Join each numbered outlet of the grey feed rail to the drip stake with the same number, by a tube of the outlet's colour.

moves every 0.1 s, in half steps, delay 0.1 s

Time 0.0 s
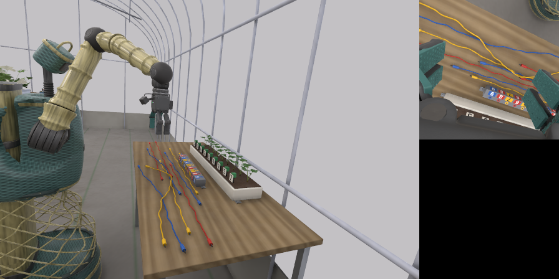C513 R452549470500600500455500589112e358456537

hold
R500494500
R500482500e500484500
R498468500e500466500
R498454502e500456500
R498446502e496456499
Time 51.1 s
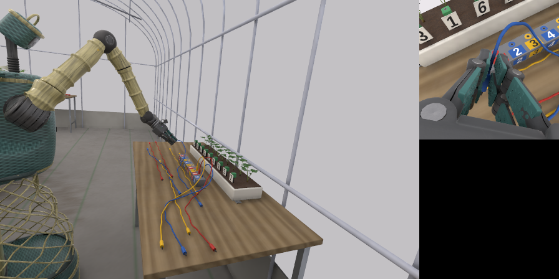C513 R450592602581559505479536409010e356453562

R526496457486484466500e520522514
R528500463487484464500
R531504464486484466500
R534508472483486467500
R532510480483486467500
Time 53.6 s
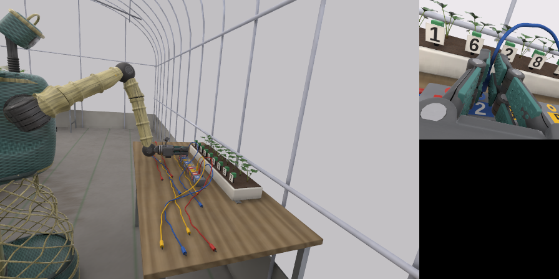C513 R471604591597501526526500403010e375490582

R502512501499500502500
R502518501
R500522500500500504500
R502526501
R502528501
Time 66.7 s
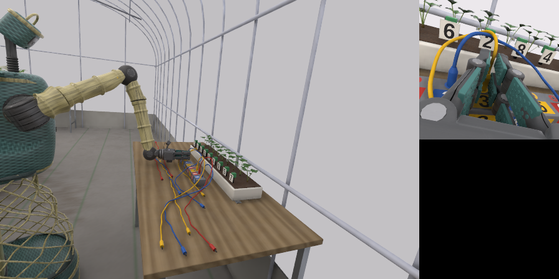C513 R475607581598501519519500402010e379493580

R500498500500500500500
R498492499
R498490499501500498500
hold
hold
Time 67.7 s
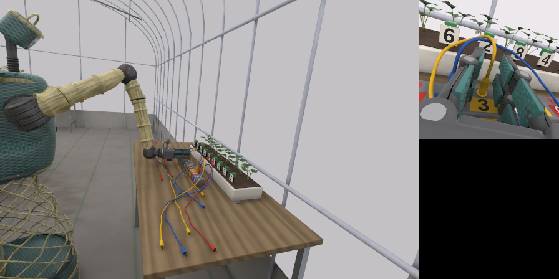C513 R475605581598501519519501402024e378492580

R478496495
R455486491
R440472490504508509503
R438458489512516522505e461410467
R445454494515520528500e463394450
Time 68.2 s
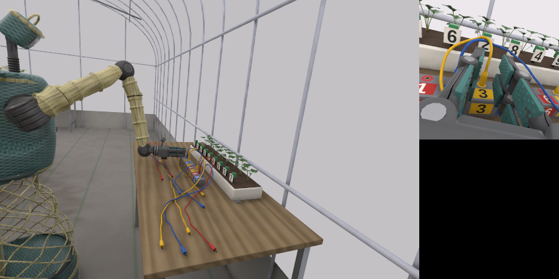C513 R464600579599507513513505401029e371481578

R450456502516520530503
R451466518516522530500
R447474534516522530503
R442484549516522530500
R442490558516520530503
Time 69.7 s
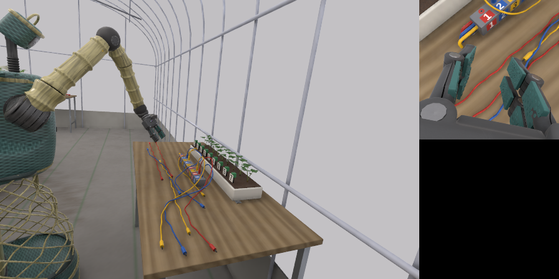C513 R419589617558580483441527424048e366451552

R445500560518520531500
R446506558518522531503e556528483
R452514554516522530500e560534488
R457524550516520530503
R460532545518520531500
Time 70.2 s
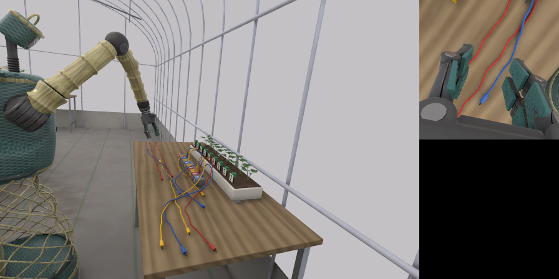C513 R405592632531594488422518441056e379458549

R465540538518522531503
R471550530516522530500
R476556526516520530500
R483552521512516524500
R491540513510512516500
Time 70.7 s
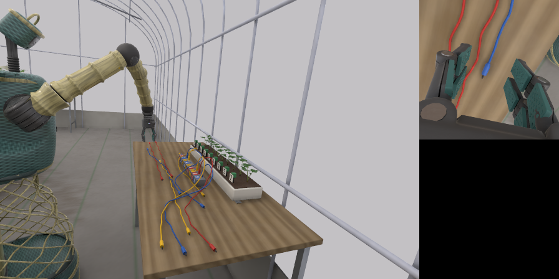C513 R398604640504600498410503457059e393471548

R493522505506506510500
R497506501503502504500
hold
hold
hold
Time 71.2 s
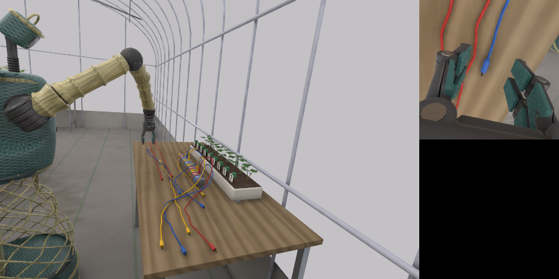C513 R397607641500600500408500460059e396473547

hold
R500522500500504500460e505516507
R501546503500506500460
R501562503500506500460
R501558503500506500469
R498542499
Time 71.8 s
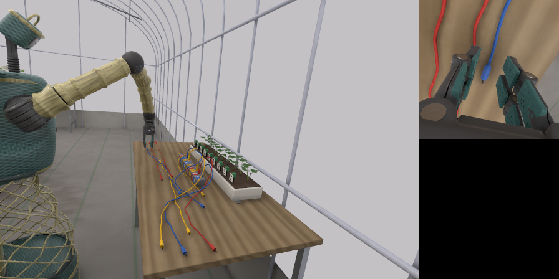C513 R397617641500600500407500464018e397480552

R500524500
R500510500
R500506500500500500492
R500506500500500500492
R500504500500500500494
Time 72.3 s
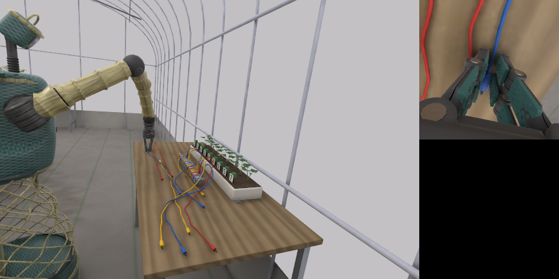C513 R397621641500600500406500465011e397481553

R500504500500500500495
R500504500500500500495
hold
hold
hold
hold
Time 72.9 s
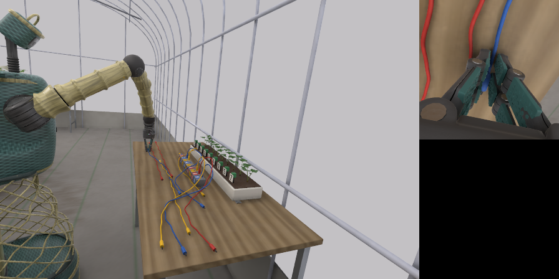C513 R397621641500600500406500465010e397481553

hold
R502486496497498496500
R506464492496494491500
R514436485490488484500e464450495
R520422479486482475500e449438499
R522428475483480471500e438438507
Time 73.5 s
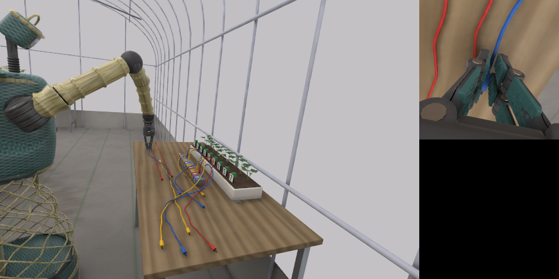C513 R399612639509600496409506459010e390471552

R522440473481480470500e435446514
R529450470481480470500
R535458462481480470500
R544466453481480470500
R552470446483478471500e451466504
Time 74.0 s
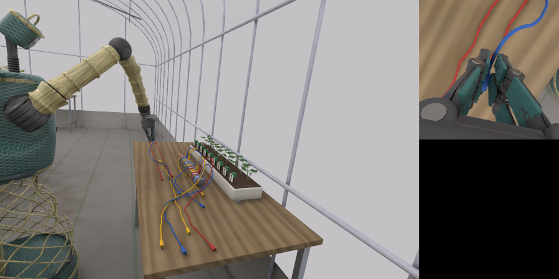C513 R407597630536592485422521441010e374458554

R558478438483478471500e457470501
R565484430483480471500e457474505
R568488427481480470500e453480512
R567494429483480471500e454486520
R564496431483480471500e453494528
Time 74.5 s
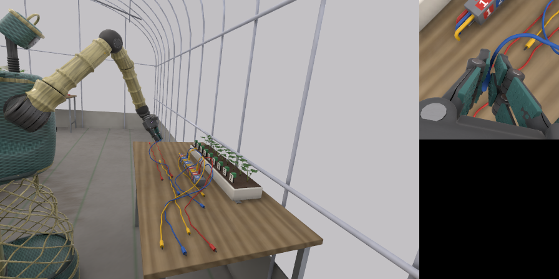C513 R424593612562577482442528423010e363452556

R561496432483480471500e453500535
R560496434481480470500e460508540
R562496435484480470500e469514540
R562498435484480470500e481520538
R560500434483478471500e521522513
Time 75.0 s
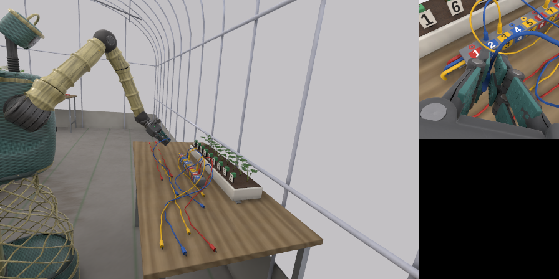C513 R441592595582555485465528410010e354454565

R560498434483478471500e554522491
R563498433483480471500e554528496
R562500435483480471500e542536510
R558500442483480471500e538544517
R560508452484480470500e546556523
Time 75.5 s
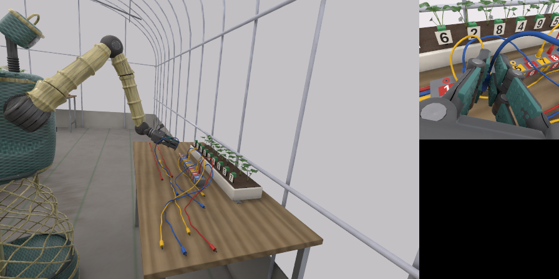C513 R458591577595530496490519402010e366462565

R565516461484480470500
R569526479483478471500
R566532493483480471500
R554530500487484478500
R538524504490490484500e518568536
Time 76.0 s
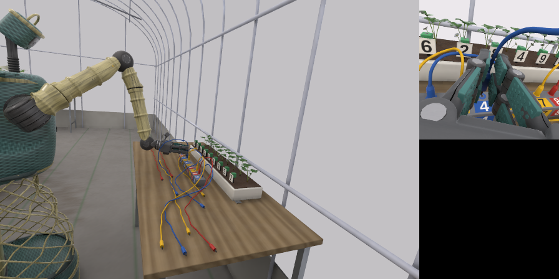C513 R475597571599506512512504401010e379482573

R519512503496494491500e502540528
Re497516514
hold
hold
hold
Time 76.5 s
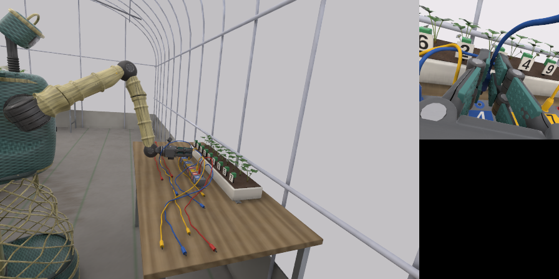C513 R479599571599501516516500401010e379487577

hold
hold
hold
hold
hold
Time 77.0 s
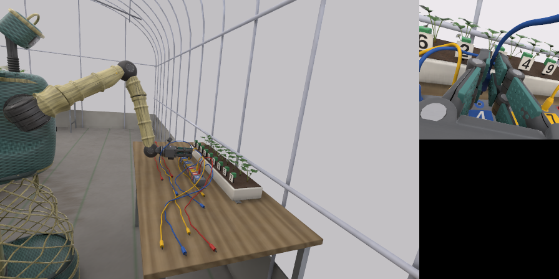C513 R479599571599501515515500401010e379487577

R499510497
R498522495
R497524496
R498516499
R502510501
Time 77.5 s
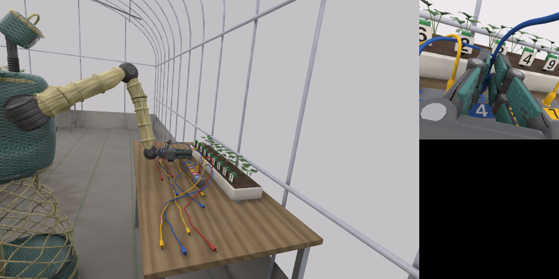C513 R479603571599501515515500401010e381491578

R504510500499500502500
R503514499
R500516500501500503500
R502522501
R502528501497500505500
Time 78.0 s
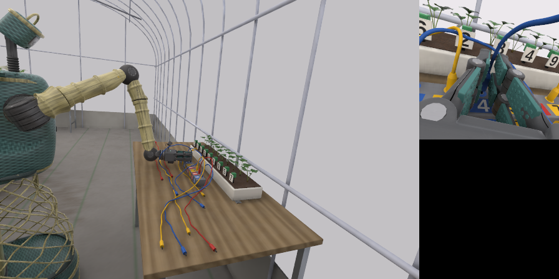C513 R479605571599501515515501401010e382493578

R502530501
R502532501499500506500
R503532499
hold
hold
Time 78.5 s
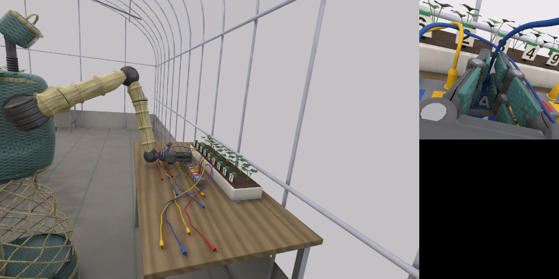C513 R479607571599501516516501401010e383495579

hold
R502514501
R502506501499500502500
R500498500500500500500
R500492500
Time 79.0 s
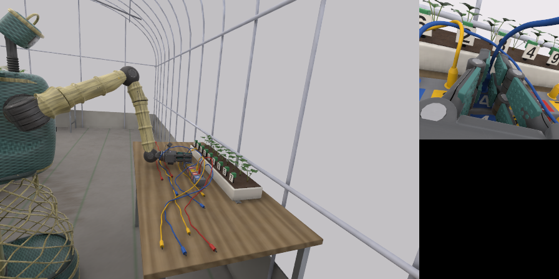C513 R479607571599501516516500401010e382494579

R500492500501500498500
hold
hold
hold
hold
R500492500499500497514
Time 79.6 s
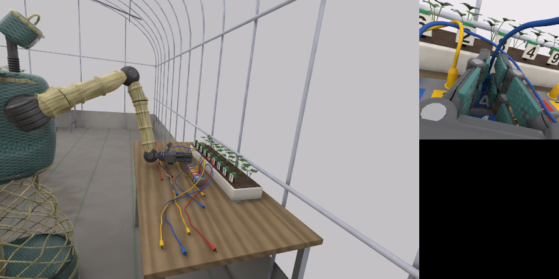C513 R479607571599501516516501401010e382494579

hold
hold
hold
R496502500
R475494496
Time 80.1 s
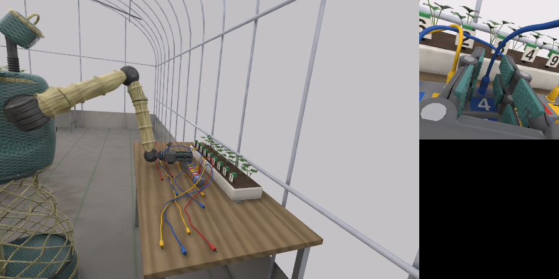C513 R479606571599500516516500401024e381494579

R456488494501502503500e482476500
R451482491504510511503e474450489
R457476492506518519505e469430478
R465472494511524523500
R470472494512526526503
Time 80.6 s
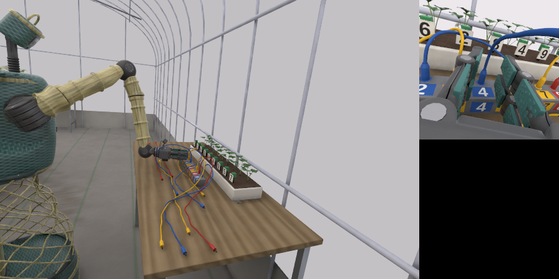C513 R469602569599509507506504400029e375480575

R473474495512528529500
R474476498512528529503
R472478502512526529500
R471480503513526527503
R468480506515526528500e476446459
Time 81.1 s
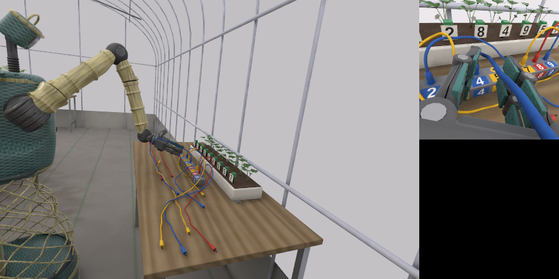C513 R462595568593534485480514403037e366462565

R466480510515526528503e481450457
R463482515516526526500e487454455
R464486518516526526503
R464490518518524527500
R466492519520522528500
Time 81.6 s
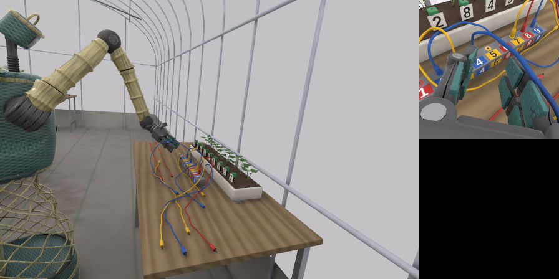C513 R452591572577558472453519414043e363450553

R470494516520522526500
R472500515520524528505e550486422
R475506514520522528500e559494418
R476512512522520527503e562502421
R474516512522520527500e563508424
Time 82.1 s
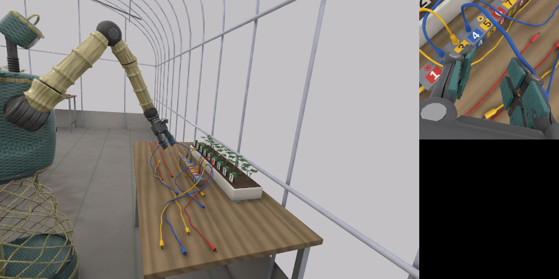C513 R444591576554579471432520429051e375447534

R476518512521520529500
R478524512521518529500
R479530510524516528505
R479534510523516530500
R479536510523516530500
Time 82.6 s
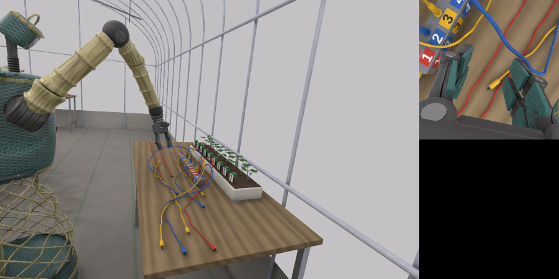C513 R437597580527595483417514445056e392453515

R482540509523516530503
R485540508521514529504e572560429
R488534505518510522500e559554440
R492524503512508515500e539540457
R495512502506504510500
